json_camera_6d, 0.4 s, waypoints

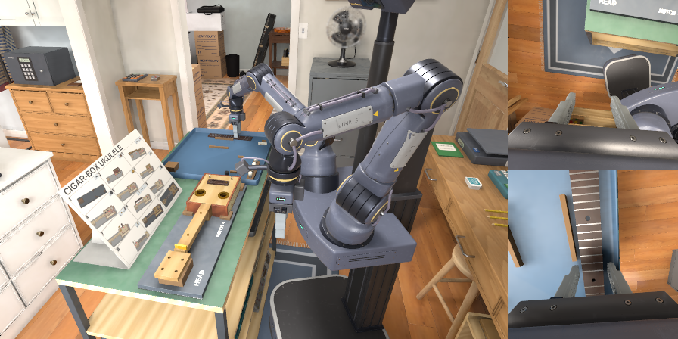R -90 -192 1743, 2 86 51, 23 -50 83, 46. L 63 121 752, 2 86 51, 16 -51 85, 58. Base. Camera 1606, -2 -86 -51
{"right": {"position": [-0.090, -0.192, 1.743], "rotation": [-0.974, -0.102, 0.203, 0.226, -0.502, 0.835], "gripper": 0.046}, "left": {"position": [0.063, 0.121, 0.752], "rotation": [-0.987, -0.068, 0.143, 0.157, -0.509, 0.846], "gripper": 0.058}, "base": [0.000, 0.000, 0.000]}

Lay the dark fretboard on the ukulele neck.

{"right": {"position": [-0.089, -0.178, 1.750], "rotation": [-0.971, -0.108, 0.213, 0.238, -0.499, 0.833], "gripper": 0.051}, "left": {"position": [0.063, 0.121, 0.752], "rotation": [-0.987, -0.068, 0.143, 0.157, -0.509, 0.846], "gripper": 0.058}, "base": [0.000, 0.000, 0.000]}
